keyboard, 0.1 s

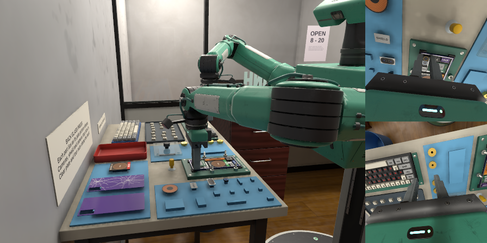R 104 260 993, 0 100 0, 15 0 -99, 36. L 38 344 725, 0 100 0, -15 0 99, 16. Base. Camera 377, 0 27 96, 100 1 0

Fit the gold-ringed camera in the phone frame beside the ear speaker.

L> r2
